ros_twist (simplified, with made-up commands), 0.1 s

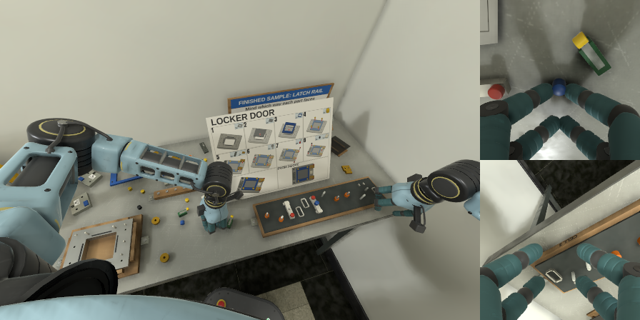R 484 -349 90, 26 -2 -97, 8 100 0, 32, tips 19 -24 131, 19 24 131, -19 24 131, -19 -24 131. L 322 163 19, -14 15 -98, -72 -69 0, 9, tips 18 11 131, 19 -14 131, -19 -6 131, -19 6 131. Base. Camera 127 18 613, 61 16 -77, 25 -97 0

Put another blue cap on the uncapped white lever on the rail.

right_twist: {linear: {x: 0.000, y: 0.000, z: 0.000}, angular: {x: 0.00, y: 0.00, z: 0.00}}
right_gripper: {position: 0.032}
right_thumb: {thumb_x: 0.000, thumb_y: 0.000, thumb_z: 0.000}
right_index: {index_x: 0.000, index_y: 0.000, index_z: 0.000}
right_middle: {middle_x: 0.000, middle_y: 0.000, middle_z: 0.000}
right_ring: {ring_x: 0.000, ring_y: 0.000, ring_z: 0.000}
left_twist: {linear: {x: 0.000, y: -0.001, z: 0.049}, angular: {x: 0.00, y: 0.00, z: 0.00}}
left_gripper: {position: 0.000}
left_thumb: {thumb_x: 0.000, thumb_y: 0.000, thumb_z: 0.000}
left_index: {index_x: 0.000, index_y: 0.000, index_z: 0.000}
left_middle: {middle_x: 0.000, middle_y: 0.000, middle_z: 0.000}
left_ring: {ring_x: 0.000, ring_y: 0.000, ring_z: 0.000}
cmd_vel: {linear: {x: 0.000, y: 0.000}, angular: {z: 0.00}}
